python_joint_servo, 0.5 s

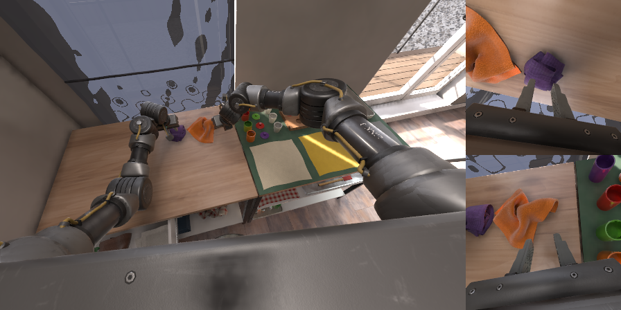R joints 77 6 -102 65 -44 -26 124, 687 -8 834, 51 20 -84, 32 -95 -3, 37. L joints 37 3 -4 67 -19 -78 -150, 709 242 800, 41 0 -91, -13 99 -6, 30. Torso joints 754. Base. Head -6 57. Camera 120 -7 1437, 54 -5 -84, -10 -99 0
right.servo_j([1.344, 0.097, -1.775, 1.140, -0.776, -0.447, 2.164])
right.gripper.move(0.037)
left.servo_j([0.639, 0.054, -0.072, 1.161, -0.337, -1.363, -2.614])
left.gripper.move(0.030)
torso.move(0.754)
base.move(0.000, 0.000, 0.000)
head.move(-0.100, 1.000)

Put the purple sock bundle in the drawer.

right.servo_j([1.344, 0.097, -1.775, 1.141, -0.777, -0.448, 2.165])
left.servo_j([0.727, 0.059, -0.189, 0.967, -0.253, -1.284, -2.577])
left.gripper.move(0.026)
